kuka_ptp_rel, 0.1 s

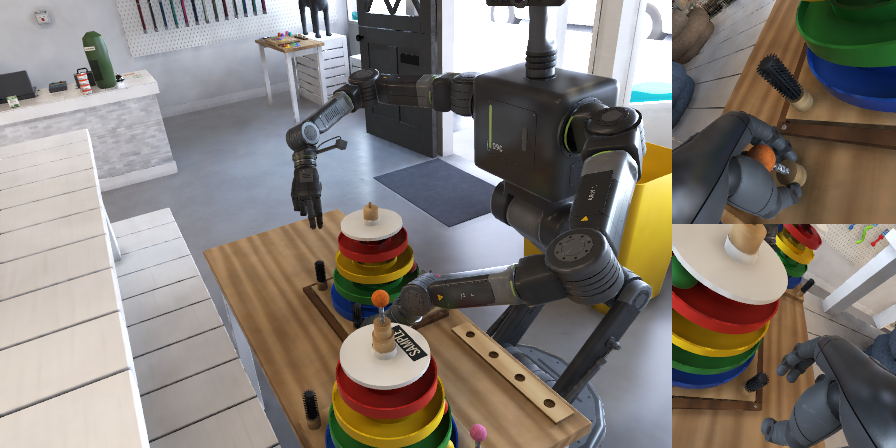R joints 92 64 -99 94 115 -52 -47, 480 -273 203, 0 0 -100, 40 92 0, 49, tips 15 15 124, 23 79 125, 6 79 125, -10 41 66, -21 39 60. L joints 71 36 -101 88 59 -31 19, 500 92 23, 0 1 -100, -68 73 1, 20, tips 14 -28 124, 25 -63 126, 6 -63 125, -10 -40 64, -21 -39 58. Torso joints 294. Base. Camera 890 879 845, -33 -81 -48, -90 42 -10

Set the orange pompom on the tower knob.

R: GRIP(49.3)
L: GRIP(5.3)
L: SET_ring({ring_x 0.0, ring_y 0.0, ring_z -1.9})
L: SET_little({little_x 0.6, little_y 0.0, little_z -1.2})
